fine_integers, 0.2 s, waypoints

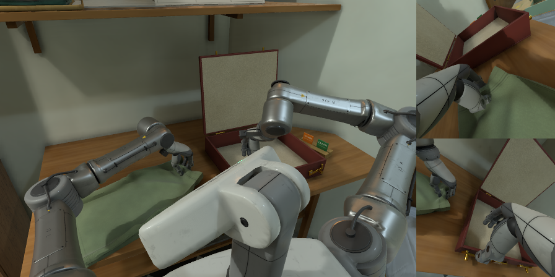R 516 -251 153, 0 0 -100, 98 -17 0, 69, tips 12 9 134, 25 93 136, 7 94 136, -11 94 131. L 684 -57 20, -2 5 -100, -25 97 5, 1, tips 18 -48 131, 22 -66 135, 5 -64 135, -11 -61 132. Base. Camera -101 115 659, 81 -28 -52, -32 -95 1
51601,-25132,15304,-24019,-20173,8,6884,1165,855,13443,2507,9327,13552,672,9390,13550,-1134,9447,13117,68442,-5719,1967,3942,-31031,-782,54,1846,-4821,13075,2180,-6618,13519,547,-6371,13460,-1125,-6110,13213,0,0,0

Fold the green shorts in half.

51567,-25108,15328,-23997,-20202,21,6927,1188,896,13443,2503,9307,13551,668,9329,13555,-1133,9467,13117,68405,-5458,3158,4082,-31055,-536,35,2147,-7624,11473,2115,-4217,12517,549,-5321,12973,-1124,-5975,13168,-1,-5,-3
